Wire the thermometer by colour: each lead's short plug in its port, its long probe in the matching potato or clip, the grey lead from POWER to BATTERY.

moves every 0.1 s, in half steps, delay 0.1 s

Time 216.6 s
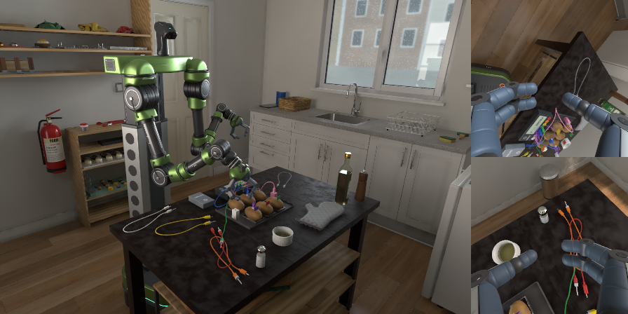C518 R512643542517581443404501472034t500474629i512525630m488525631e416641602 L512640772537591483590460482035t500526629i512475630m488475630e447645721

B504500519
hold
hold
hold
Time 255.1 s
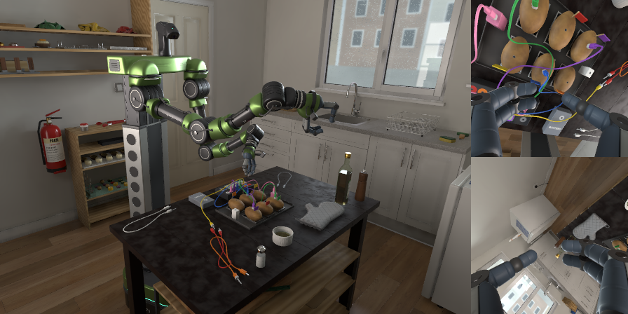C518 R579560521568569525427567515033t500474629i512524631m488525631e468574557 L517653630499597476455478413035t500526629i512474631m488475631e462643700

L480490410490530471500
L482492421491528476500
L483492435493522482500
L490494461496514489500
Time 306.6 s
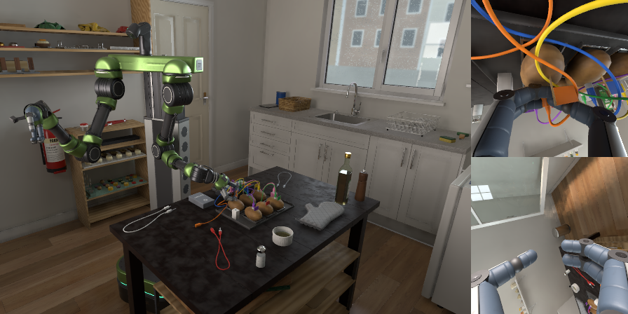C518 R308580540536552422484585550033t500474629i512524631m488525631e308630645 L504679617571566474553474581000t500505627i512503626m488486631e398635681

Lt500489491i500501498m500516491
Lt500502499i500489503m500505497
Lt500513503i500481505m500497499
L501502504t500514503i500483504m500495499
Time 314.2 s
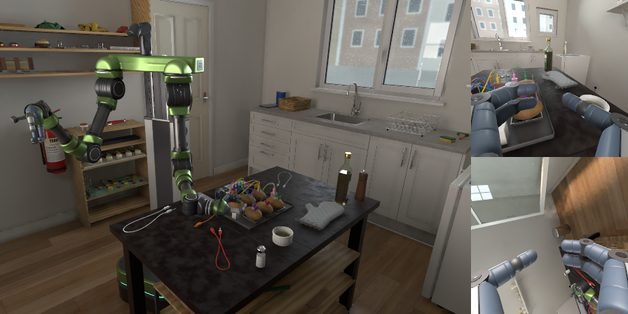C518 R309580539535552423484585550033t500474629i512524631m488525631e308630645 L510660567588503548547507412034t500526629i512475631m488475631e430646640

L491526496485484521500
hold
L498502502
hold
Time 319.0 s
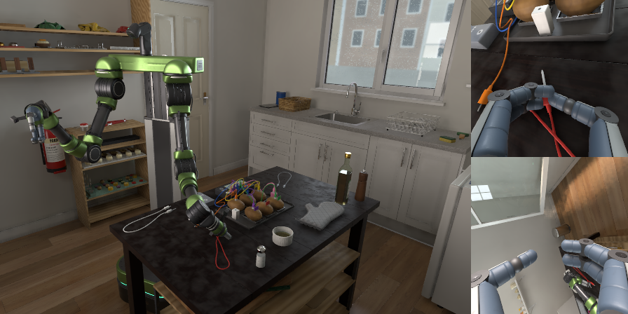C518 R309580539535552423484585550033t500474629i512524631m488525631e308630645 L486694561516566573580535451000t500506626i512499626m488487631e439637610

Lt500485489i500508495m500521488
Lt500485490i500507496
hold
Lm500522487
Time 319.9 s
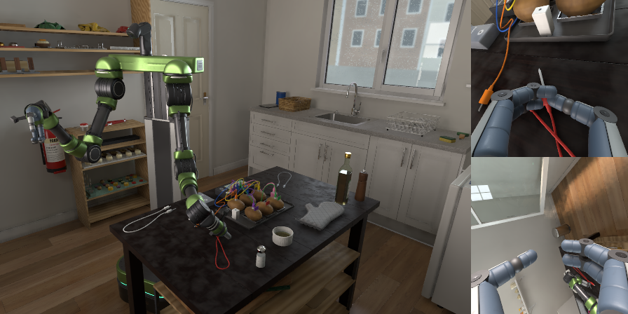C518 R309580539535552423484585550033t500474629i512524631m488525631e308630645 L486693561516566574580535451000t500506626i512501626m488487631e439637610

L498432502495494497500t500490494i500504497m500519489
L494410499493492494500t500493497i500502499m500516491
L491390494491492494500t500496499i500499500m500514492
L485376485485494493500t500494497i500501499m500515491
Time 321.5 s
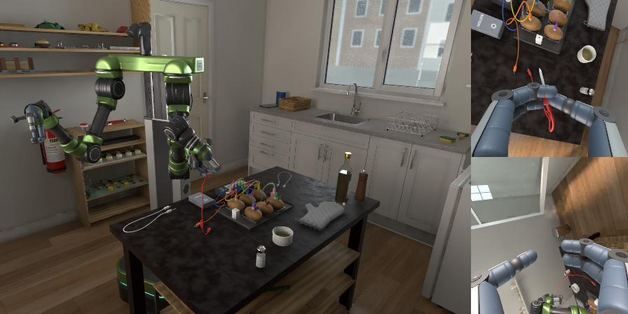C518 R309580539535552423484585550033t500474629i512524631m488525631e308630645 L475615544534592522582483445000t500506628i512501627m488487631e434632599

L500374502457492491500t500495499i500500499m500515490
L500376502457492493500t500496499m500516490
L499378504457492493500i500501499
L499382504456492495500t500495498
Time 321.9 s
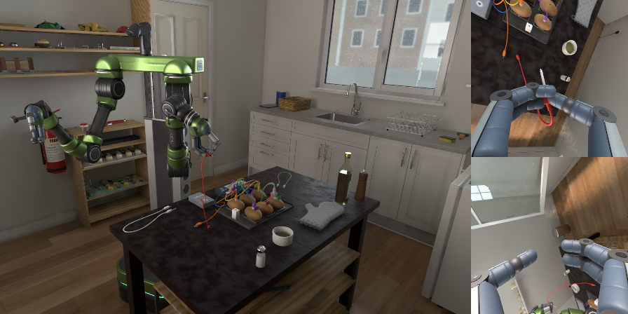C518 R309580539535552423484585550033t500474629i512524631m488525631e308630645 L475593543538592499582465455000t500507629i512500628m488487632e435626591

L499384504456492495500
L499388504455492499500
L499394504457492499500
L499400504457492501500
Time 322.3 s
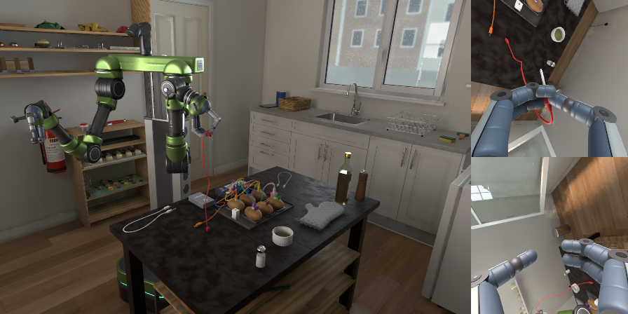C518 R309580539535552423484585550033t500474629i512524631m488525631e308630645 L475573543541588476583454470000t500507629i512499628m488487632e435617581

L499408506456492503500
L499422506456490507500
L501444506457488510500
L506486511463484513500
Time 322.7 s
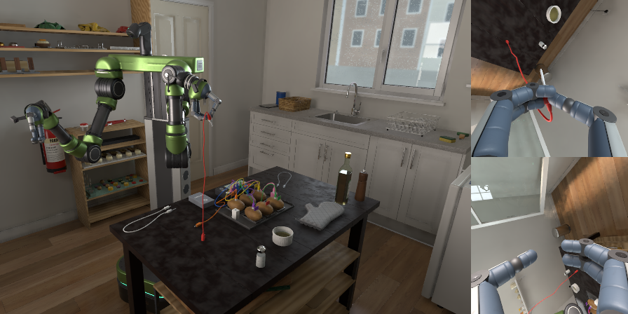C518 R309580539535552423484585550033t500474629i512524631m488525631e308630645 L475558543540580456586450488000t500507629i512499628m488487632e437608573

L511528517468480516500
L519572524480474518500
L526600530490470518500
L532614535496468518500m500516488
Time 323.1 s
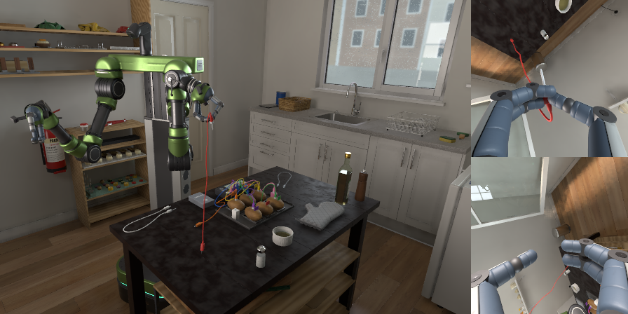C518 R309580539535552423484585550033t500474629i512524631m488525631e308630645 L477564545539576448590458507000t500507629i512499628m488487632e438613577

L537618540499466516500
L543612548499464514500
L550606555498462512500
L557598561496460509500
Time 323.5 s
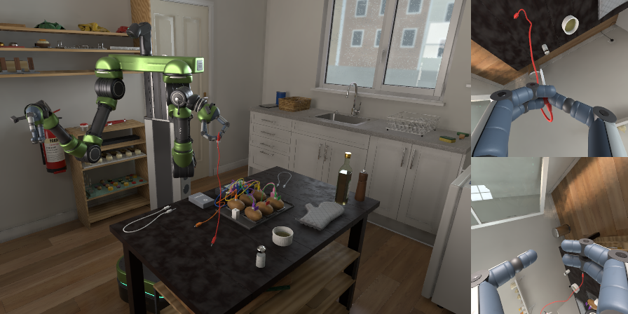C518 R309580539535552423484585550033t500474629i512524631m488525631e308630645 L484584552542579455590467527000t500507629i512499628m488487632e439627593

L564590566494460507500
L569584571493462505500
L572578574493466503500
L574574577494468501500
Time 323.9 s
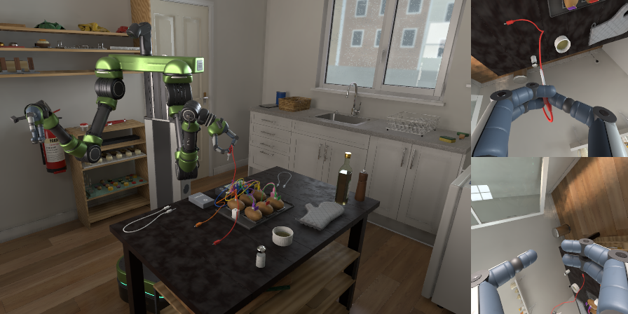C518 R309580539535552423484585550033t500474629i512524631m488525631e308630645 L496600564549579463583472549000t500507629i512499628m488487632e441637610

L576570579492472498500
L575570581492474498500t500496499
L574568585490478498500t500495498i500503498m500517487
L574568585490478498500t500492496i500504497m500519486
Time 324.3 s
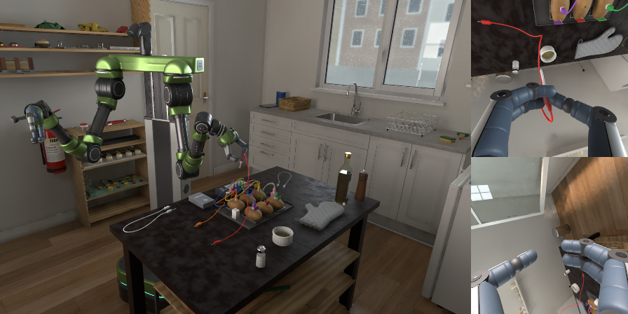C518 R309580539535552423484585550033t500474629i512524631m488525631e308630645 L509613577555577468573475563000t500507629i512499628m488487632e440643627

L575568583488480498500t500490495i500506496m500520485
L575570581488480498500t500488493i500507495m500522483
L574572579488482498500t500486491i500508494m500523482
L572576578490482498500t500484489i500509492m500524480
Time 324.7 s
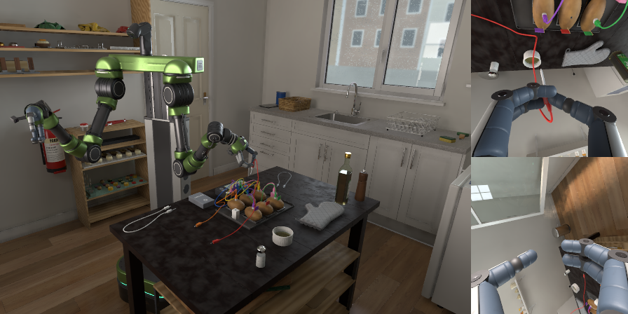C518 R309580539535552423484585550033t500474629i512524631m488525631e308630645 L522626592559575469565479573000t500506629i512501627m488487631e435645641

L571582574492482498500t500485490i500509493
L564590568492484500500t500484490i500509493m500525480
L557600559493486503500
L542610545496492507500
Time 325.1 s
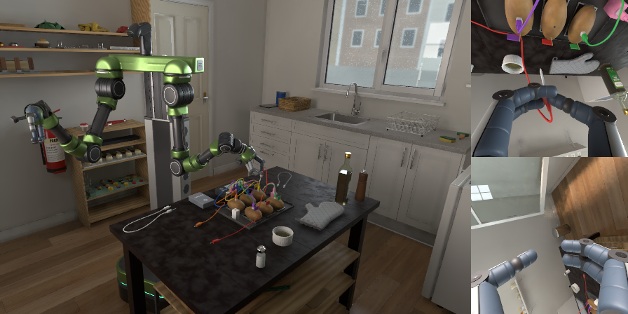C518 R309580539535552423484585550033t500474629i512524631m488525631e307630645 L534641604562573471557483580000t500506628i512502627m488487631e429646647

L526616530502496511500
L513606517504500511500
L504588509504502509500
L499554504t500487493i500507495m500524481
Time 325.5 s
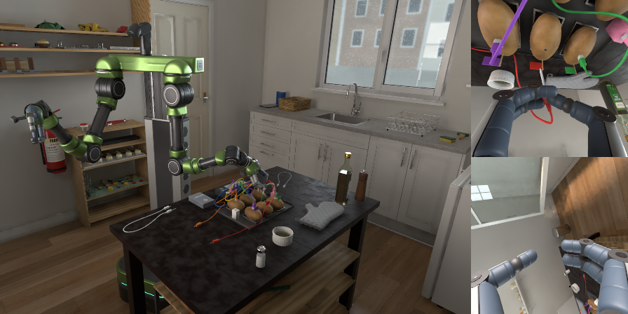C518 R309580539535552423484585550033t500474629i512524631m488525631e308630645 L539660609558577473556486581000t500506628i512502627m488487631e425646650

Lt500490496i500505496m500522483
L500506502502500500500t500494499i500502498m500520485
Lt500496499i500500499m500518487
hold
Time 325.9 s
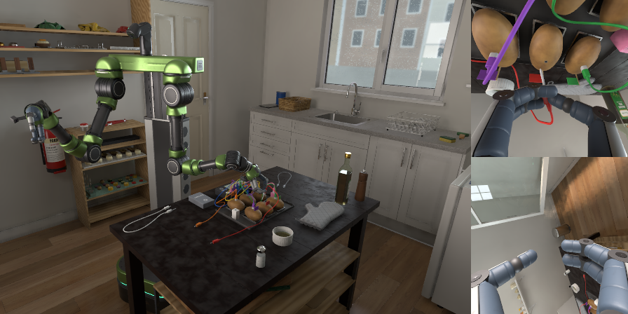C518 R309580539535552423484585550033t500474629i512524631m488525631e308630645 L539665609557578474557486581000t500506629i512501628m488487632e424646650

hold
L514504503
L525508505
L525512505m500517488
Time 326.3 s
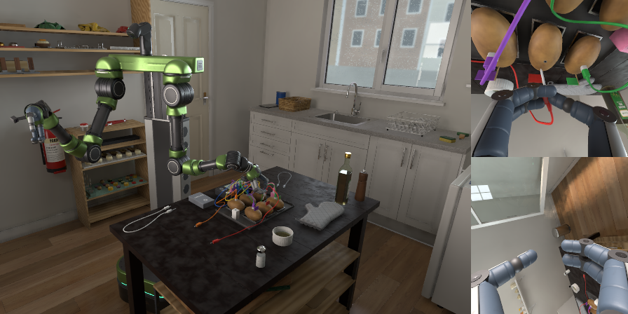C518 R309580539535552423484585550033t500474629i512524631m488525631e308630645 L540666609557578474557486581000t500507629i512500628m488487632e425646650

L513510505
L504506503
hold
L500500502
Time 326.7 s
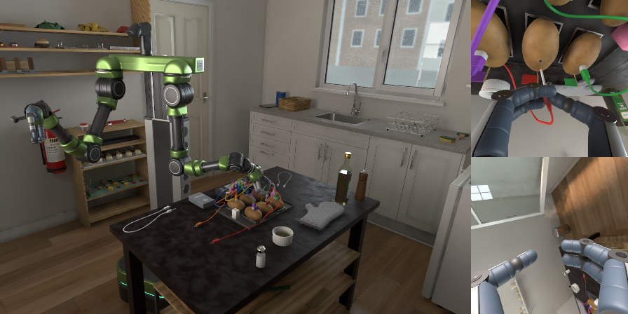C518 R309580539535552423484585550033t500474629i512524631m488525631e308630645 L543668610557578474557486581000t500507629i512500628m488487632e427646649

hold
hold
L493502503500500492500
L489506506500500482500
L482510507499500475500
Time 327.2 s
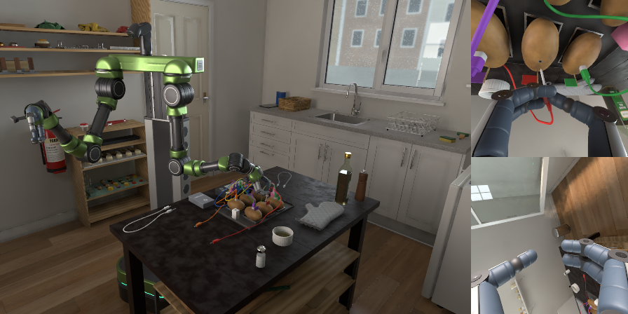C518 R309580539535552423484585550033t500474629i512524631m488525631e308630645 L542668610559577474557484581000t500507629i512500628m488487632e426646649

L482510507499500473500
L489510504500500482500
L498508500
L505506497
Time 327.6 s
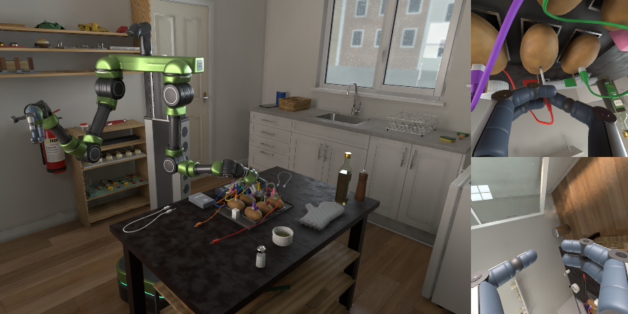C518 R309580539535552423484585550033t500474629i512524631m488525631e308630645 L540670610568568474554477581000t500507629i512500628m488487632e419646653

L507508497
L504506499
L502504500
L500506502t500494498i500502498
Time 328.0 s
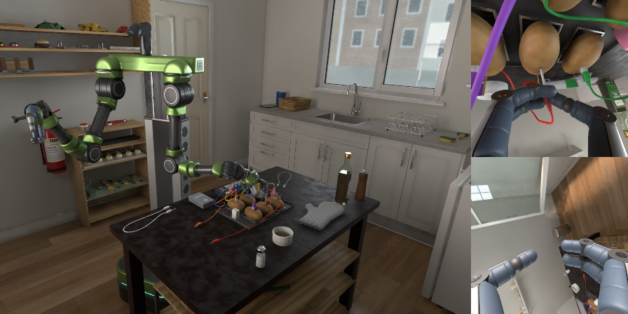C518 R309580539535552423484585550033t500474629i512524631m488525631e308630645 L541671609569568474554476581000t500507629i512500628m488487631e419646653

L497508504t500492496i500503497m500519486
L493514503500500500500t500490495i500505496m500520485
L489518504t500488493i500506495m500521484
Lt500487492i500508494m500522483
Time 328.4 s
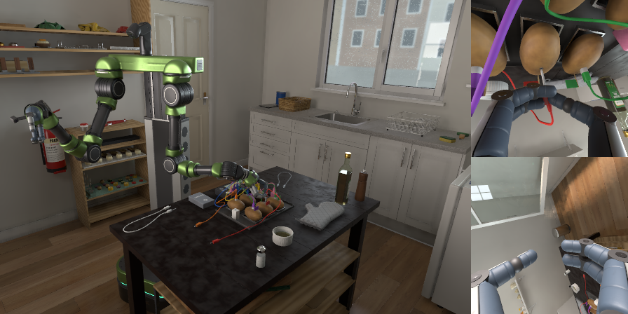C518 R309580540535552423484585550033t500474629i512524631m488525631e308630645 L540671609569567473554476581000t500507629i512500628m488487631e419645653

Lt500485491i500509494m500524482
hold
hold
Li500507494
hold
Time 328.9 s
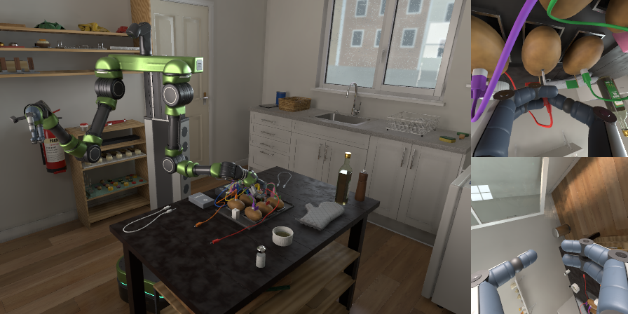C518 R308580540536552423484585550033t500474629i512524631m488525631e308630645 L540671610570567473554476581000t500507628i512502627m488487631e418645654

hold
L500504502500500502500
L500494502
L502484502500500500500
L502476502500500502500
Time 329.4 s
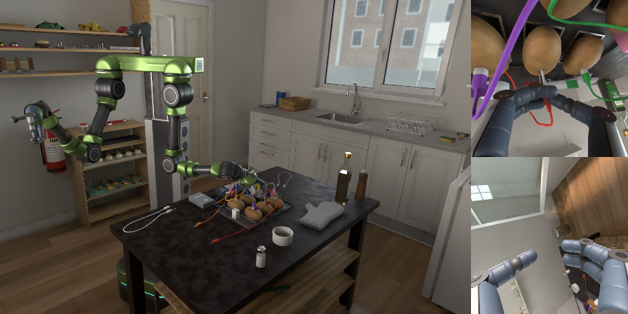C518 R309580539535552423484585550033t500474629i512524631m488525631e307630645 L539671610569567473554477581000t500506628i512502627m488487631e418645654

L508478502500500508500t500489495i500505496m500522483
L516486503500500518500t500493498i500502498m500520485
L524494503501500527500t500496499i500499499m500517488
L524496503501500527500t500496499
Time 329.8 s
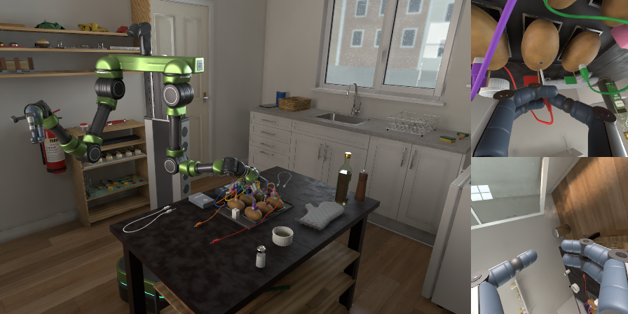C518 R309580539535552423484585550033t500474629i512524631m488525631e307630645 L541668610565571473555480581000t500507629i512502628m488487632e420646653

L516498501500502520500
L508498502
hold
hold
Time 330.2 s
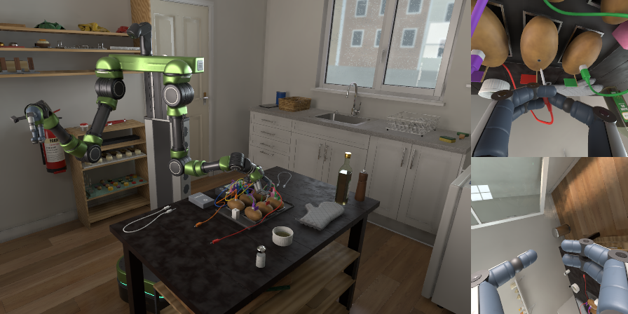C518 R309580539535552423484585550033t500474629i512524631m488525631e307630645 L544668610556578473558486580000t500507629i512500628m488487632e427646649

hold
L491502504500498488500
L482506507501498478500
L474510509500500469500
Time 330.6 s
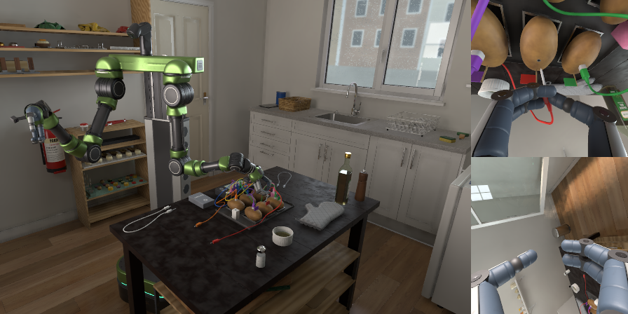C518 R309580539535552423484585550033t500474629i512524631m488525631e308630645 L543668610559576474557484581000t500507629i512500628m488487632e427646649

L474508507500500469500
L483508505500500480500
L494506499500500490500
L502508498
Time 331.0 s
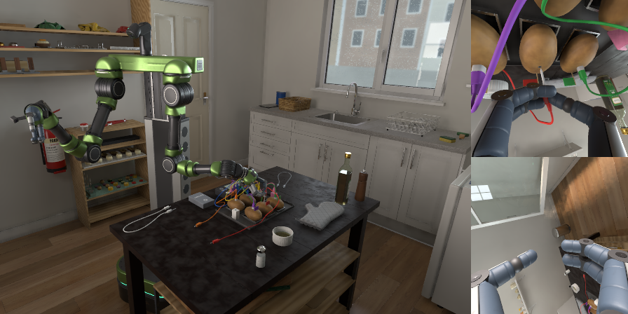C518 R309580539535552423484585550033t500474629i512524631m488525631e308630645 L539669611570567474554475581000t500507629i512500628m488487632e418645654

L507506497
L504506499
L502504498
L500506502
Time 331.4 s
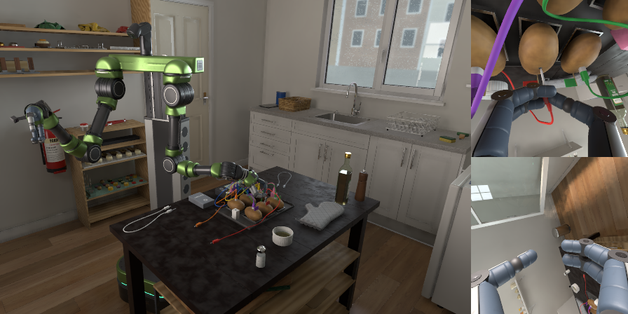C518 R309580539535552423484585550033t500474629i512524631m488525631e308630645 L540670610570566474553475581000t500507629i512500628m488487632e418645654

L498506502
L495508503
L496510501
L498508502
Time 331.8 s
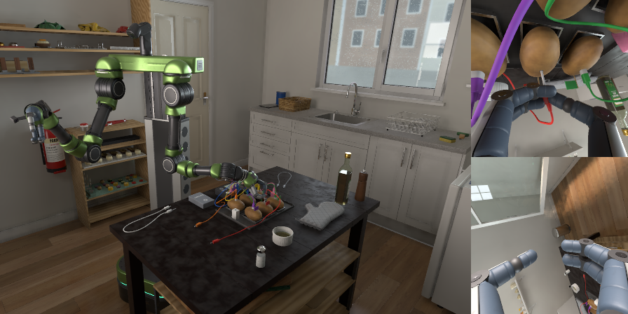C518 R309580539535552423484585550033t500474629i512524631m488525631e308630645 L540672610570566474553475581000t500507629i512500628m488487632e418645654

Lt500491494m500512495
L500502502
hold
hold
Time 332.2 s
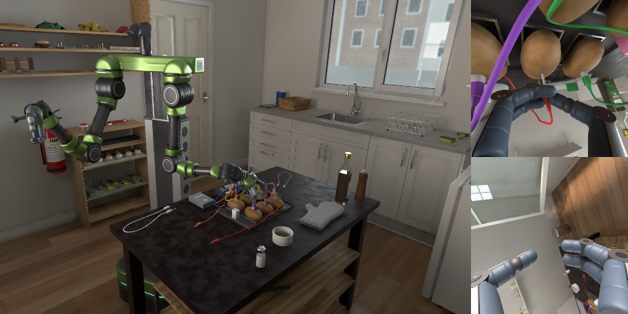C518 R309580539535552423484585550033t500474629i512524631m488525631e308630645 L540673610570566474553475581000t500506629i512500628m488487633e417645655

hold
hold
L500510502
L500518502t500491494i500502499m500513493
L500528502t500490493i500503498m500514493
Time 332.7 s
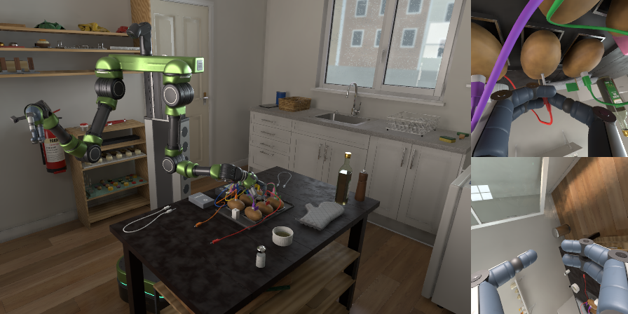C518 R309580539535552423484585550033t500474629i512524631m488525631e308630645 L540673610570566474553475581000t500506628i512500628m488487632e417645655

L500532502t500488491i500505497m500516491
L502532500t500486489i500506496m500518490
L502532502t500484488i500507495m500519489
L502532502t500483486i500508494m500521488
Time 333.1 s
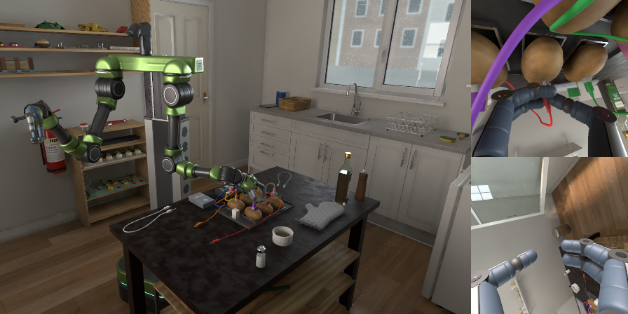C518 R308580540536552423484585550033t500474629i512524631m488525631e308630645 L539676610571566474553475581000t500506628i512501627m488487632e417645655

L502526502t500481484i500509493m500522487
hold
L500520502
Li500508494
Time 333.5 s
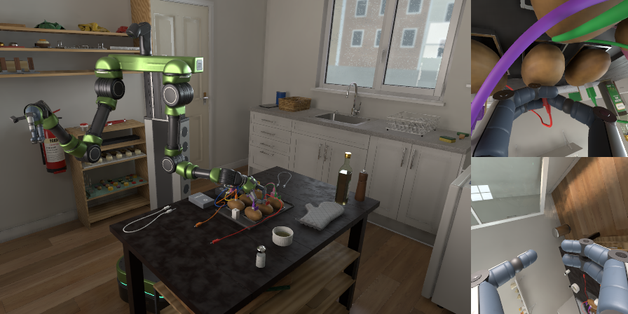C518 R308580540536552422484585550033t500474629i512524631m488525631e308630645 L540678610571565473553475581000t500506627i512502626m488487632e417645655

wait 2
L500510502500500500500
L500502502500498500500t500482486m500521488
L500500502t500488491i500501498m500516491
Lt500502498i500489502m500505496
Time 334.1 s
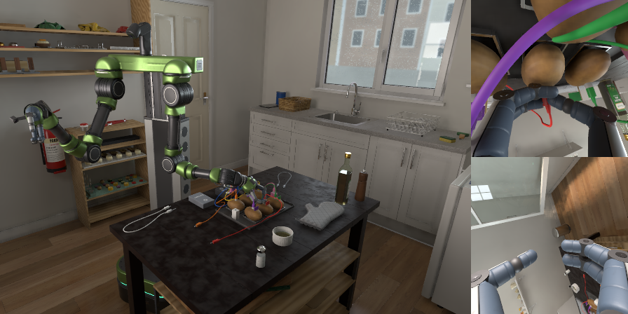C518 R308580540536552423484585550033t500474629i512524631m488525631e308630645 L539678610571565473553475581000t500506627i512502626m488487632e417645655

Lt500512502i500481504m500496499
Lt500514503m500495499
Lt500514503i500488503m500494500
L502500502t500506501i500491502m500497500
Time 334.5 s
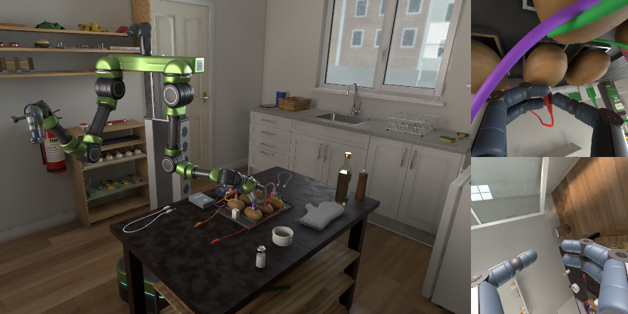C518 R309580539535552423484585550033t500474629i512524631m488525631e307630645 L539678610571565474553475581014t500517629i512488629m488483630e417645655

Lt500501500i500493502
L502498502t500503500i500489502m500496500
L498488502t500505500i500486502m500493500
L495476503i500486502m500494500
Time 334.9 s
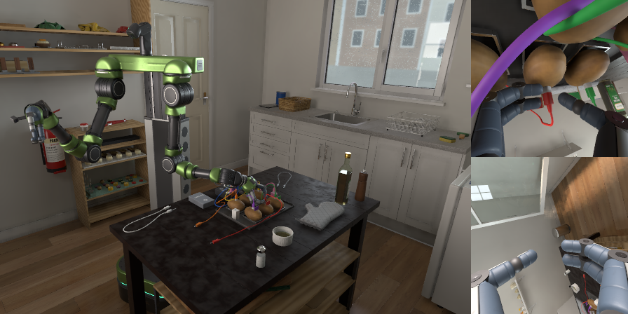C518 R309580539535552423484585550033t500474629i512524631m488525631e307630645 L539678610571565474553475581023t500521630i512482630m488481631e417645655

L489458504t500503500i500493501
L487442505i500502500
L480420508i500505499
L478400508
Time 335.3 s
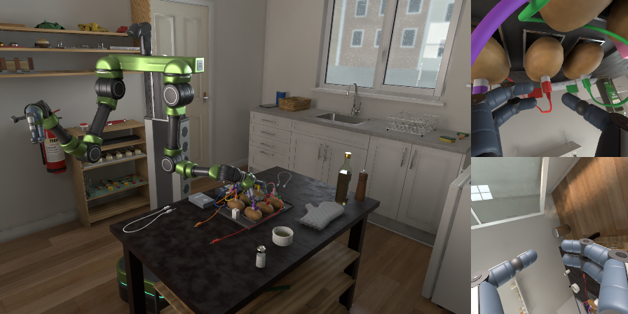C518 R309580539535552423484585550033t500474629i512524631m488525631e307630645 L538672610571565474553475581036t500526630i512470631m488475631e416645656

L485388505501502496500
L500386502504506493500
L527400495507510487500
L551418490508514481500
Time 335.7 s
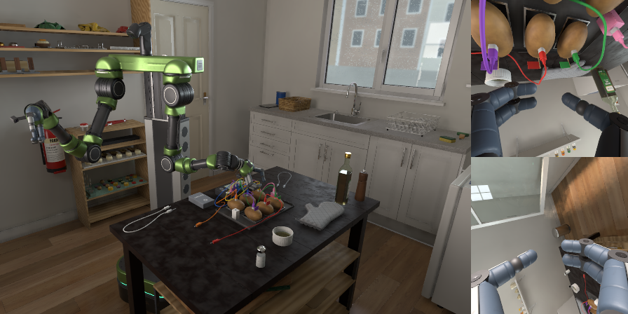C518 R309580539535552423484585550033t500474629i512524631m488525631e308630645 L535654611572564474553473580034t500526630i512474631m488475631e415645656

L558440487508514479500
L547458489506512483500
L528476494504508489500
hold
